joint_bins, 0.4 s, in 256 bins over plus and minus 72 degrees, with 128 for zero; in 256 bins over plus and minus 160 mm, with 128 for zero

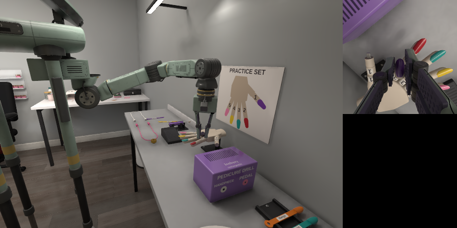R joints 19 110 93 77 70 92 45, 525 -504 138, 0 1 -100, -63 78 0, 15. Torso joints 618. Base. Camera 77 -890 397, 58 76 -30, 80 -60 1

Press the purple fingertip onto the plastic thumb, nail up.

144 122 134 106 132 128 132 0 128 128 128 128
